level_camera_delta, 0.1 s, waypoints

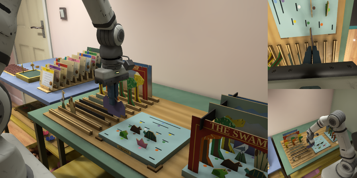R -74 307 728, -1 100 1, -68 0 -73, 3. Base. Camera 411, 0 34 94, 100 1 0

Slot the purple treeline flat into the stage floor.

R568503488499499499497
